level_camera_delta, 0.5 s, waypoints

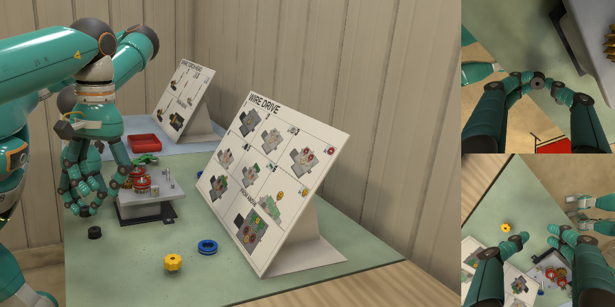R -207 277 592, -1 100 -1, -96 0 29, 28, tips 0 -23 146, 12 22 147, -12 22 147. L -304 407 763, 0 100 0, 97 0 -25, 16, tips 0 18 146, 12 -15 147, -12 -16 147. Base. Camera 444, 1 33 94, 100 -4 0

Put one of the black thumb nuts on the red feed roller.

R500500500500500500501t500499500i500500500m500501500 L547422543502400500485t500491497i500506498m500507497 B500500500
